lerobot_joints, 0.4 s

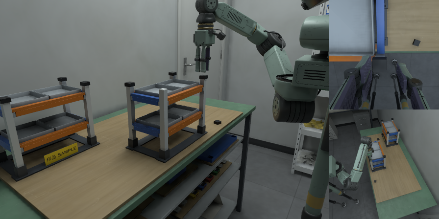R joints 64 120 -53 103 131 -113 59, 580 -1 316, 0 1 -100, -2 -100 -1, 41. Torso joints 612. Base. Camera 109 910 461, 57 -76 -31, -80 -60 -1
{"j1.pos": 63.8, "j2.pos": 119.6, "j3.pos": -53.3, "j4.pos": 102.6, "j5.pos": 130.5, "j6.pos": -113.1, "j7.pos": 58.6, "grip.pos": 35, "t1.pos": 612.4, "forward.pos": 0.0, "left.pos": 0.0, "turn_left.pos": 0.0}

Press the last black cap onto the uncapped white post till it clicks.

{"j1.pos": 70.4, "j2.pos": 115.9, "j3.pos": -52.2, "j4.pos": 101.7, "j5.pos": 123.3, "j6.pos": -114.1, "j7.pos": 52.9, "grip.pos": 48, "t1.pos": 613.0, "forward.pos": 0.1, "left.pos": 0.0, "turn_left.pos": 0.0}
